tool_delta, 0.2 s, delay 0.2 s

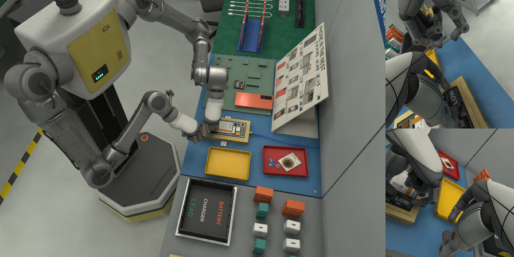R -52 985 629, 10 99 -4, 91 -11 -40, 9, tips 17 33 122, 18 69 123, 7 47 80, -11 43 71. L 16 1026 708, 0 100 1, 19 -1 98, 19, tips 16 -26 123, 17 -75 124, 7 -48 68, -11 -46 61. Base. Camera 1860, -5 82 57, 100 6 0

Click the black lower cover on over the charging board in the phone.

R500500500500500500501t500500500i500500500m500500500r500500500 L500501509500500500486t501488497i502512496m500500500r500500501 B500500500
